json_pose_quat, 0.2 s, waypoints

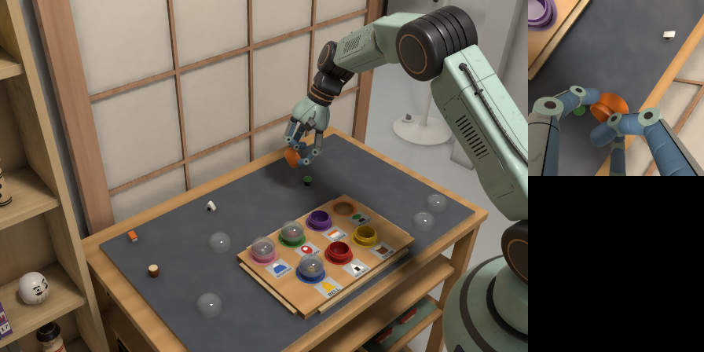R -34 -620 123, 40 -14 -91, 15 -97 21, 42, tips 0 -30 145, -16 -9 110, -31 22 147. Base. Camera 727 209 861, -51 -63 -58, -78 63 0
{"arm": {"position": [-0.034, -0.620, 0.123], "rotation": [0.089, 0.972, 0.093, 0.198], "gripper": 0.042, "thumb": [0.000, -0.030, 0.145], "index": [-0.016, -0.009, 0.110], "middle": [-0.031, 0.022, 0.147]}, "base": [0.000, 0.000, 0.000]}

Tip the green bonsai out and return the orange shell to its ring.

{"arm": {"position": [-0.032, -0.620, 0.127], "rotation": [0.062, 0.985, 0.093, 0.134], "gripper": 0.027, "thumb": [0.000, -0.025, 0.144], "middle": [-0.026, 0.015, 0.146]}}
